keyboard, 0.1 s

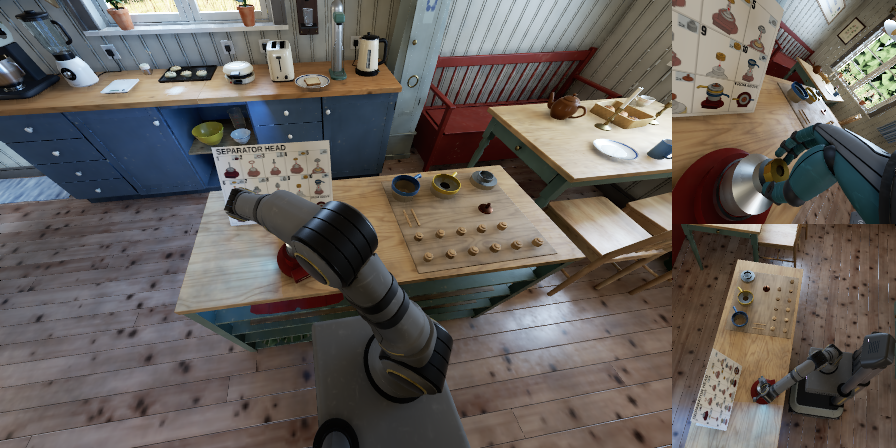R -128 560 413, 0 100 -1, 85 0 53, 33, tips 12 16 104, 21 61 105, 5 62 105. Base. Head -8 52. Camera 725, 0 79 62, 100 0 0

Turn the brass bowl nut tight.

> q11
